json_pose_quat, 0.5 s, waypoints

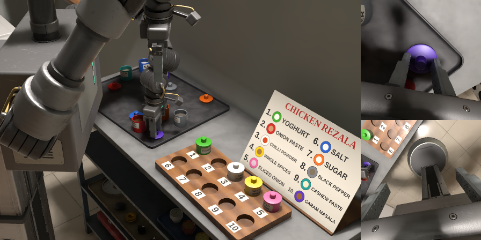R 316 24 498, 0 0 -100, 0 -100 0, 110. L 259 410 29, 0 0 -100, -31 -95 0, 34. Base. Camera 418 -1132 1110, -4 83 -56, 100 4 0
{"right": {"position": [0.316, 0.024, 0.498], "rotation": [0.000, 1.000, -0.001, 0.000], "gripper": 0.110}, "left": {"position": [0.259, 0.410, 0.029], "rotation": [0.000, -0.988, 0.156, 0.002], "gripper": 0.034}, "base": [0.000, 0.000, 0.000]}

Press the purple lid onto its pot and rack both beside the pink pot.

{"left": {"position": [0.259, 0.411, 0.036], "gripper": 0.000}}
